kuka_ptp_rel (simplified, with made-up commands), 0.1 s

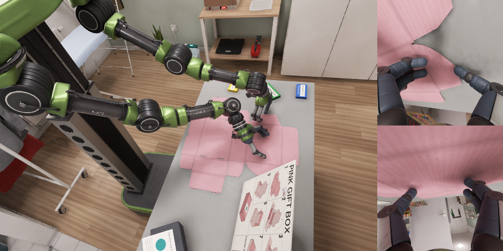R joints -27 41 38 -54 -74 -29, 767 -15 902, 68 2 -73, 5 100 7, 93, tips 0 -56 146, 12 53 147, -12 54 147. L joints -7 50 29 -26 -63 -100, 757 151 889, 3 -24 -97, 49 85 -20, 46, tips 0 33 130, 12 -30 130, -12 -30 130. Torso joints 692. Base. Camera 709 -564 1769, -28 57 -78, 96 21 -19

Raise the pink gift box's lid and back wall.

R: PTP_REL {A1 0.00, A2 -0.10, A3 0.21, A4 0.02, A5 -0.06, A6 -0.08}
R: GRIP(92.2)
R: SET_index({index_x 0.0, index_y 1.2, index_z -0.5})
L: PTP_REL {A1 -0.18, A2 -0.38, A3 1.41, A4 -0.14, A5 -1.56, A6 1.28}
L: GRIP(44.4)
